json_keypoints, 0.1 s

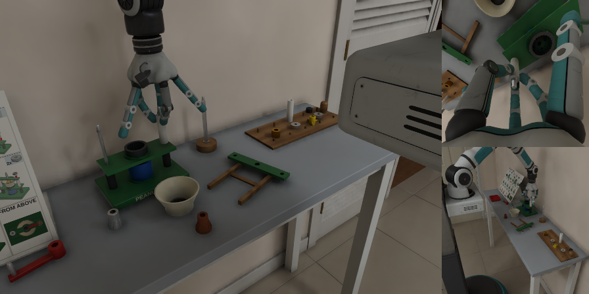R 624 225 1003, 0 0 -100, 100 6 0, 14, tips 0 -17 146, 100 -32 140, 8 11 147, -9 11 147, -99 -32 141. Base. Camera -6 458 1288, 74 -46 -49, -55 -83 -4
{"arm": {"points": [624.0, 225.5, 1122.7, 606.4, 224.1, 1002.7, 640.7, 226.3, 1002.6], "thumb": [0.0, -17.2, 146.1], "index": [99.8, -32.2, 140.1], "middle": [8.3, 10.8, 146.6], "ring": [-9.3, 11.5, 146.6], "little": [-99.1, -32.4, 140.6]}, "base": [0.0, 0.0, 0.000]}

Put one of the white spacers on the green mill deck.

{"arm": {"points": [623.9, 225.1, 1120.1, 613.8, 224.2, 1000.1, 633.8, 225.5, 1000.1], "thumb": [0.0, -8.2, 141.1], "index": [100.1, -32.3, 140.1], "middle": [4.3, 4.8, 142.6], "ring": [-6.3, 3.4, 142.6], "little": [-99.3, -32.6, 140.5]}, "base": [0.0, 0.1, 0.000]}
